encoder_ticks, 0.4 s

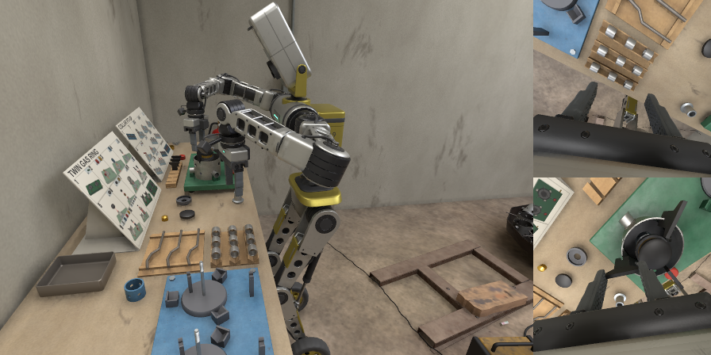R joints 107 38 -98 108 -76 88 -81, 410 -126 191, 0 1 -100, -50 -87 -1, 47. L joints 92 84 -72 133 -76 104 -112, 290 310 205, 0 0 -100, 28 -96 0, 71. Torso joints 429. Base. Camera 321 1098 571, -14 -91 -40, -99 15 1
3270,2478,929,3274,1180,3046,1124,47,3091,3000,1227,3567,1182,3231,769,71,429,0,0,2048

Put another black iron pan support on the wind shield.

3258,2480,923,3277,1167,3036,1125,37,3091,3000,1227,3567,1182,3231,769,71,429,0,0,2048
